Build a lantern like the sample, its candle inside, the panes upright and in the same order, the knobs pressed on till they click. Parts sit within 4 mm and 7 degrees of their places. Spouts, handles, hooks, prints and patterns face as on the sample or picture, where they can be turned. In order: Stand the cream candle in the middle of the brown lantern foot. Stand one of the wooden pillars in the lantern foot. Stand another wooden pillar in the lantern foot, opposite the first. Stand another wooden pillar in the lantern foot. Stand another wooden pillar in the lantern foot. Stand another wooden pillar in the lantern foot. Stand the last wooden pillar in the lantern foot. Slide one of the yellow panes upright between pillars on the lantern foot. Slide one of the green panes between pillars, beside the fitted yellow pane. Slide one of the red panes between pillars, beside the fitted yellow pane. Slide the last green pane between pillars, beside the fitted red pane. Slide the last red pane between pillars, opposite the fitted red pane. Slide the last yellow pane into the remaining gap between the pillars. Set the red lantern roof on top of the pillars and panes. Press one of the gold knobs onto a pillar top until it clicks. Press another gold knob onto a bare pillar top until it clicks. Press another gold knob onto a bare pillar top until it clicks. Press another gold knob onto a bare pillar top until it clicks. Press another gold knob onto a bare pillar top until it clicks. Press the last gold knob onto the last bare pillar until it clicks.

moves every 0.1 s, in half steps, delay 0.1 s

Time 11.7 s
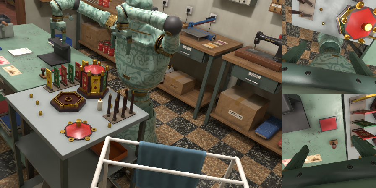C529 R387653662500600499573500432110e398609733 L488636604501600500427500568110e548580564

hold
R502494501 L502494501
R501480502e502490501 L501480502e509472513
R501464502e504476501 L503464503e513450520
R503452503e504464501 L503452503498500501500e513444520
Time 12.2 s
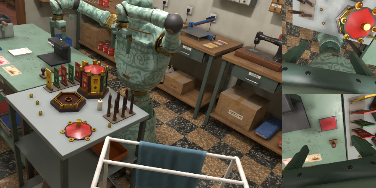C529 R387650662500600499573500432110e398608733 L488633604501600501427500568110e549578566

R504448501499500502500e504460499 L501450502e511444520
R500450500e506458500 L500450500e511446520
R500458500e504462499 L500458500e508454515
R500464500e504466499 L500466500e506460510
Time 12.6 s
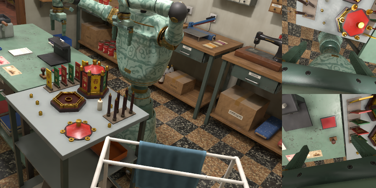C529 R387639662499600499573500432110e400599733 L488621605500600500427500568110e551565570

R500462500e504464499 L500464500e506460510
R500464500e504466499 L500462500e504460509
R500468500e502466499 L500466500e504460507
R501478498501500498500e502470499 L501478498e501466504
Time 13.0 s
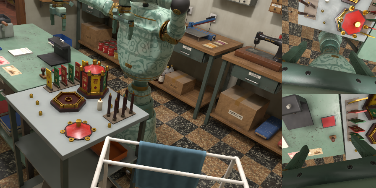C529 R387631662499600499573500432110e400591733 L488613604500600500427500568110e552556573

R501492498e501488498 L501492498502500499500e499484502
hold
L498500499500500500500
hold
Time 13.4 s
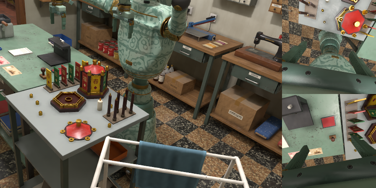C529 R387629662500600500573499432110e401587732 L488612604501600501427500568110e552552573

hold
L511492491
L521486477
L539490459
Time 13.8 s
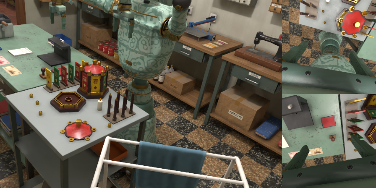C529 R387629662500600499573499432110e401587732 L489611603501600501427500568110e554552573

L554496442
L561500432
L564504429498500499500
L561506432
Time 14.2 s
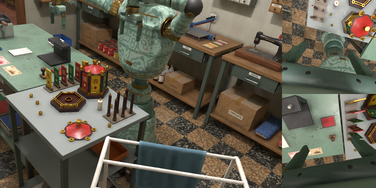C529 R387629662500600499573499432110e401587732 L501611590500600501427499568110e567556569

L557506439
L542504454
L528502468
L513500483
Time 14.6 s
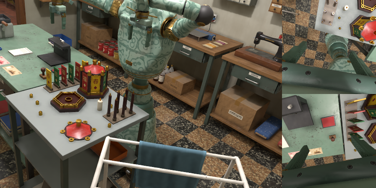C529 R387629662500600499573499432110e401587732 L512612578500600501427499568110e581564566

hold
hold
hold
hold
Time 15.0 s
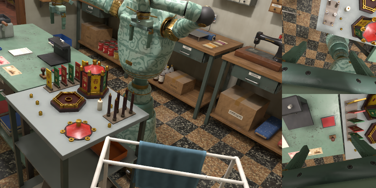C529 R387629662500600499573499432110e401587732 L512612576500600500427500568110e583565566

hold
B500503504
B502511515
B503521530
B504531544
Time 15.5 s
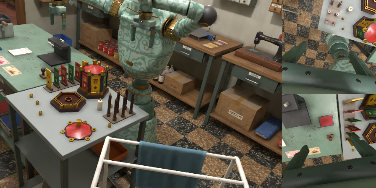C529 R389629656501600499575499434110e401587728 L517612574501600500425501566110e586565565

B505540555
B505546563
B505549567
B505549567
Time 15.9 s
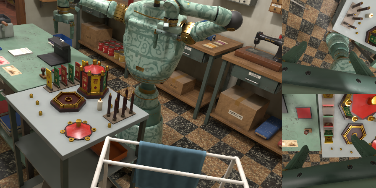C529 R409629617501600500586499448110e406587694 L550612559501600500414500552110e616565564

B505547564
B505541556
B504533545
B503523532
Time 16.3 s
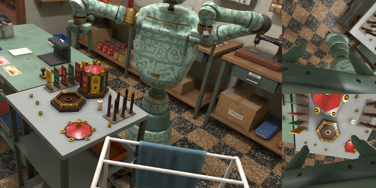C529 R438629581500600500594500465110e421587655 L586612550500600501406500535110e652565568

B502511517
hold
hold
hold
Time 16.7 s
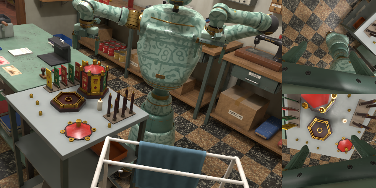C529 R444629574500600500595500469110e426587643 L594612550500600501405500531110e662565571

hold
R506500500500500500460
R511508499500502500460
R519518497500506500460
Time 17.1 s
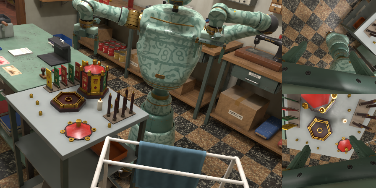C529 R445629574501600500595499469086e426587644 L594612550500600501405500531110e662565571

R531536494500508500476
R540552491500510500500
R536548491500508500500
R524536494500506500500
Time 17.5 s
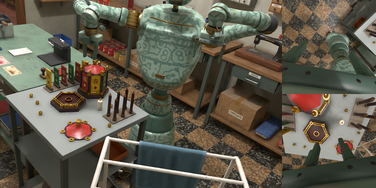C529 R452639573500600500593500463047e426589641 L594612550500600501405500531110e662565571

R519530497498506499500
R519534497498506499500
R526550495500508500500
R534568491500512500500
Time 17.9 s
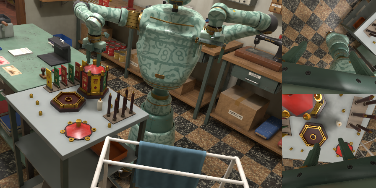C529 R456647571500600500591499458047e427592638 L594612550500600500405500531110e662565571

R535580487500514500500
R533586486500514500500
R529590487498516499500
R527592487498516499500
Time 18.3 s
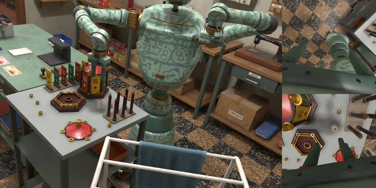C529 R464665568500600500586500449047e428598631 L594612550500600500405500531110e662565571

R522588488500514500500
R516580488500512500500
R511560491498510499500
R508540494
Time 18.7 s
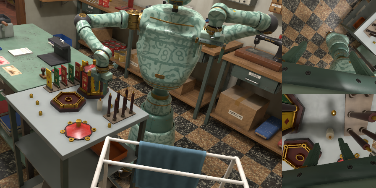C529 R468684565500600501580500440047e431607624 L594612550500600500405500531110e662565571

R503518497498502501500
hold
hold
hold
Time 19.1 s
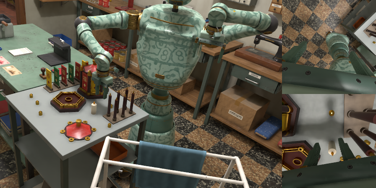C529 R469688565500600500579500439047e432610623 L594612550500600500405500531110e662565571

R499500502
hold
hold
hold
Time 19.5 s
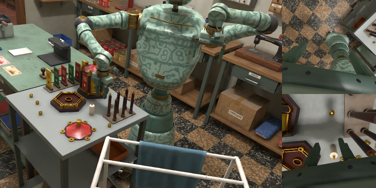C529 R469688565500600500579500439047e432610623 L594612550500600501405500531110e662565571

hold
hold
R493488490500506500500
R484480477501510498500
R478484469500512500500
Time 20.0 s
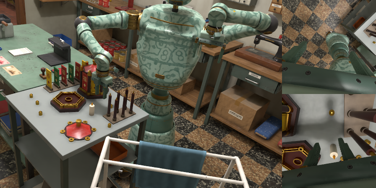C529 R468687564500600500578500437047e432610623 L594612550500600501405500531110e662565571

R476494466500512500500
R476500466500510500500
R476504466500510500500
R480510469500512500500
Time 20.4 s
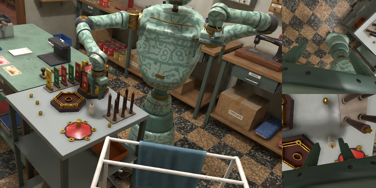C529 R463685557500600500572500431047e434609619 L594612550500600500405500531110e662565571

R484516475498510499500
R489512487498506499500
R497504497
hold
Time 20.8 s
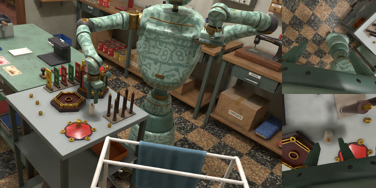C529 R459688551501600500567499426047e436611616 L594612550500600500405500531110e662565571

hold
hold
R499512502
R499524502499500502500
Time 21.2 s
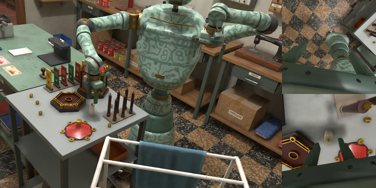C529 R459688551501600500567499426047e436611616 L594612550500600500405500531110e662565571

R499534502
R499538502
R502534501
R502526501
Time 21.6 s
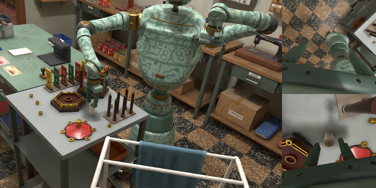C529 R459695551500600500567500425047e437615616 L594612550500600501405500531110e662565571

R500514500
hold
hold
R501500502500500500469
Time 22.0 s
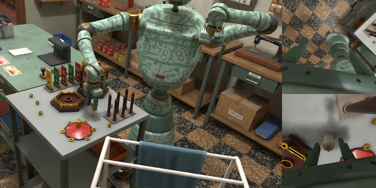C529 R459699551500600500567500426047e438617615 L594612550500600500405500531110e662565571

hold
hold
hold
R500496500
R498488499
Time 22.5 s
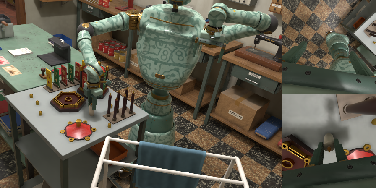C529 R459699551500600500567500426026e438617615 L594612550500600501405500531110e662565571

R497476503500504500500
R487466509500512500500
R470456517500522500500e481468522
R451456528500530500500
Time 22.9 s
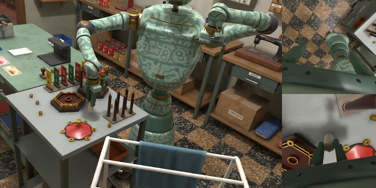C529 R457693553500600500562500421026e436614617 L594612550500600501405500531110e662565571

R440458537500532500500
R440466537500530500500
R448474531500526500500
R462482523502520501500
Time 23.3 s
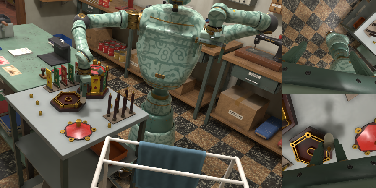C529 R444685560500600499542499409026e430608627 L594612550500600501405500531110e662565571

R470486517502514501500
R458486523500518500500
R443488534500528500500
R435500538500532500500
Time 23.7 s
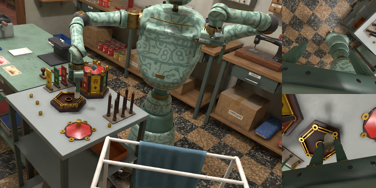C529 R435682565500600499527499404026e427606633 L594612550500600501405500531110e662565571

R438516536500532500500
R457528525500526500500
R480532511500518500500
R493520502
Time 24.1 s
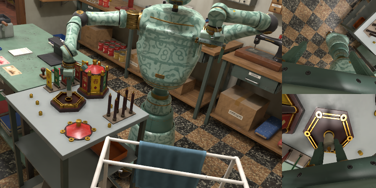C529 R424686572501600499506499400026e425607641 L594612550500600500405500531110e662565571

R500506500499502502500
hold
hold
hold
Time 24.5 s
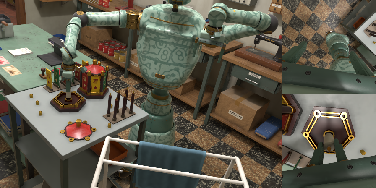C529 R424688572500600499504499400026e426608640 L594612550500600500405500531110e662565571

hold
R501502502
R502506501
R500508500498500499500
R500508500
R500510500
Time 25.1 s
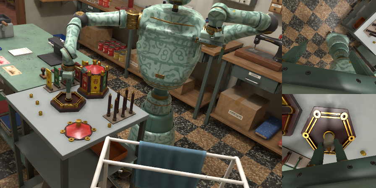C529 R424689572500600499504499400026e426609640 L594612550500600501405500531110e662565571

R500508500
R502508501
R502508501
R499508502
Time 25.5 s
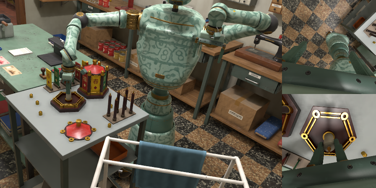C529 R424691572500600499504499400026e426610640 L594612550500600501405500531110e662565571

R499508502
R502508501
hold
hold
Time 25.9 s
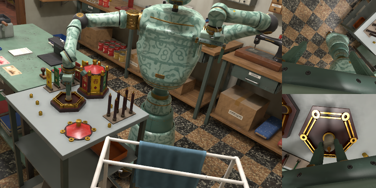C529 R424694572500600498504498400026e426611639 L594612550500600500405500531110e662565571

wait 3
R499498502
hold
hold
R500498500500500500522
hold
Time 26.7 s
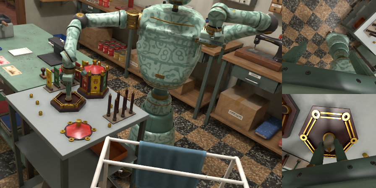C529 R424694572500600498504498400026e426611640 L594612550500600500405500531110e662565571

hold
hold
hold
R499488502
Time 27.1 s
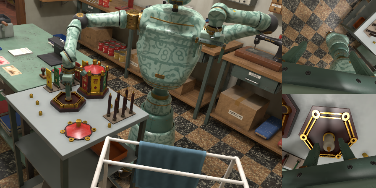C529 R424693572500600499504499400048e426611640 L594612550500600501405500531110e662565571

R499472502
R502452501500496500500
R502434499500490500487
R514428494500486500500e498466501
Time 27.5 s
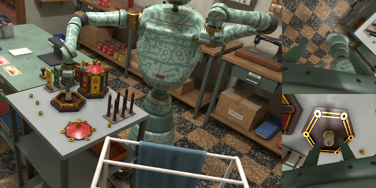C529 R424686572500600498506498400046e425608641 L594612550500600501405500531110e662565571

R533434486501486498500e501470490
R557452477502486499500
R578472466502484501500
R588486462500484500500
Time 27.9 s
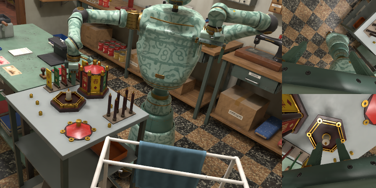C529 R433673568500600499517499401035e425603640 L594612550500600500405500531110e662565571

R592490462500484500500
R592490462501482498500
R592490462501482498500
R589492463500484500500
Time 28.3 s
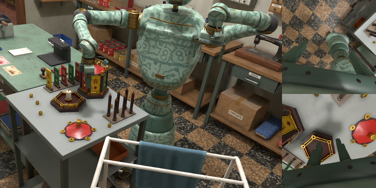C529 R453671559501600499530499405035e429601628 L594612550500600500405500531110e662565571

R590492461500484500500
R590490461500482500500
R590490461498482499500
R588492462499484498500
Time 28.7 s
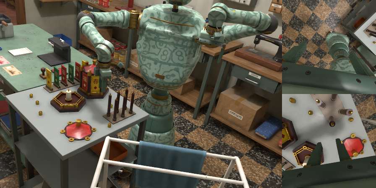C529 R474669550500600500543500410035e437600613 L594612550500600500405500531110e662565571

R580496467501486498500
R564504472500488500500
R540512482500490500500
R521512493
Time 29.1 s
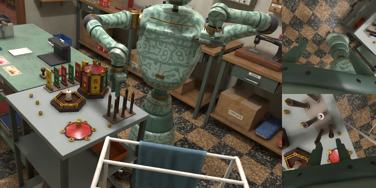C529 R490669542501600500552500414035e448600602 L594612550500600500405500531110e662565571

hold
R499500502498500499500
hold
hold
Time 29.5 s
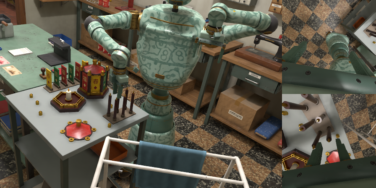C529 R491671542501600500553499415035e450601600 L594612550500600500405500531110e662565571

R500508500
R500522500
R500534500
R501542502
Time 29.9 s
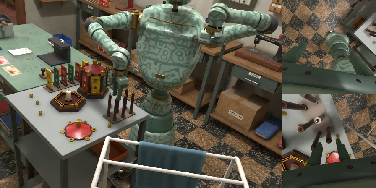C529 R491674542501600500553499415035e450603600 L594612550500600501405500531110e662565571

R501540502
R499536502
R498522499
hold
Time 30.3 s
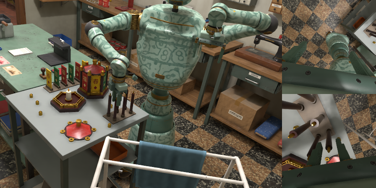C529 R491683542501600500553500415035e451608599 L594612550500600501405500531110e662565571

hold
R501498502498500499465
hold
hold
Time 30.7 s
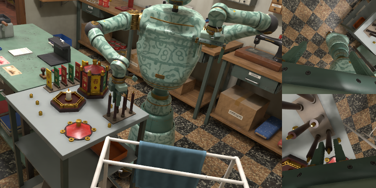C529 R491683542501600499553499415015e450609599 L594612550500600501405500531110e662565571

hold
R500498500
R500486500
R500470500
R493452502
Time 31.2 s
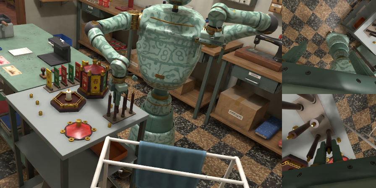C529 R491682542501600499553499415014e450608600 L594612550500600501405500531110e662565571

R487440503
R465446507
R435460511
R413480515
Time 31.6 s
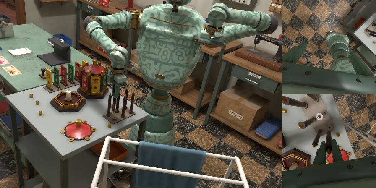C529 R487671543501600499553498415014e447602602 L594612550500600501405500531110e662565571

R400496515
R398502517501500502500
R395502518
R396502516
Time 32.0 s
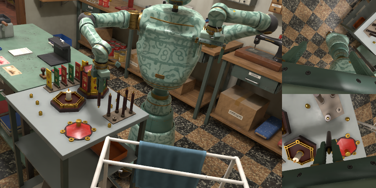C529 R466668546501600499553499415014e438602613 L594612550500600501405500531110e662565571

R394502516
R394504516
R396504516
R400502515
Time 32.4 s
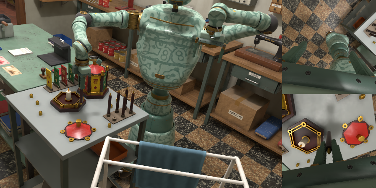C529 R442669550501600499553499415014e433604621 L594612550500600500405500531110e662565571

R404504516
R426512512
R452518507
R478514504
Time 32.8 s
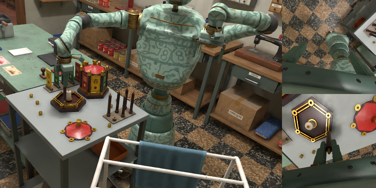C529 R422671553501600499553499415014e431606625 L594612550500600500405500531110e662565571

R494506500
Re501494496
hold
hold
